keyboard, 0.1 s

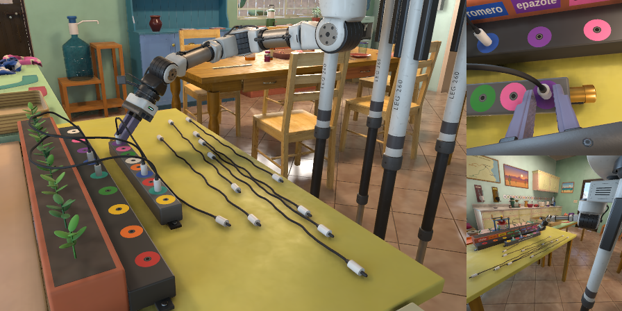R -315 372 1041, -52 76 -39, -61 -1 79, 23. Base. Camera 434, 0 38 92, 100 -1 0

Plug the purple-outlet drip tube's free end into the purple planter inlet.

> d5 r5 w3
